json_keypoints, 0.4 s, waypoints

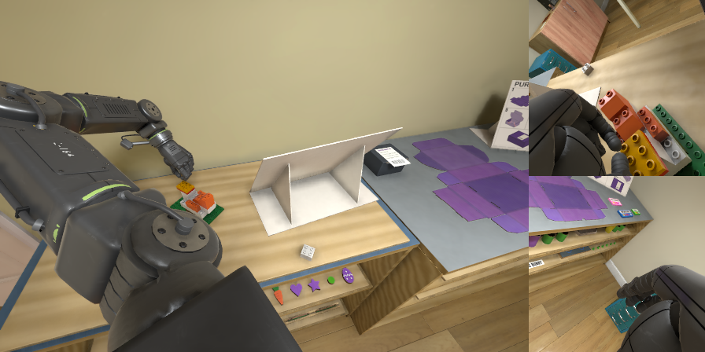R 503 -348 337, 0 0 -100, 100 0 0, 81, tips 13 -10 103, 18 89 104, 3 90 105, -11 90 102, -24 88 86. L 164 601 135, 2 1 -100, -37 93 0, 0, tips 14 -31 90, 15 -48 92, 6 -36 62, -8 -34 55, -18 -33 50. Base. Head 55 42. Camera 99 70 571, 43 61 -67, 82 -58 0
{"right": {"points": [502.3, -348.0, 457.3, 452.4, -348.2, 337.2, 553.0, -348.2, 337.5], "thumb": [12.5, -10.4, 103.3], "index": [17.7, 89.0, 104.3], "middle": [3.3, 89.6, 105.3], "ring": [-10.5, 89.9, 102.2], "little": [-23.7, 87.8, 85.8]}, "left": {"points": [161.3, 599.5, 255.1, 160.0, 609.9, 135.1, 167.3, 591.3, 135.1], "thumb": [14.4, -31.0, 90.0], "index": [15.4, -47.8, 91.5], "middle": [5.6, -36.5, 62.1], "ring": [-7.9, -33.7, 55.3], "little": [-17.8, -32.7, 50.1]}, "base": [0.0, 0.0, 0.000], "head": [0.957, 0.733]}

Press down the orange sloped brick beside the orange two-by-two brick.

{"right": {"points": [502.5, -349.0, 457.2, 452.0, -349.0, 337.2, 552.6, -348.9, 337.1]}, "left": {"points": [167.3, 591.5, 262.2, 161.7, 600.3, 142.2, 172.6, 583.0, 142.2], "thumb": [14.3, -30.9, 89.9], "index": [15.2, -47.9, 91.6], "middle": [5.5, -36.6, 62.2], "ring": [-8.0, -33.9, 55.5], "little": [-17.6, -32.8, 49.7]}, "base": [0.0, 0.1, 0.000]}
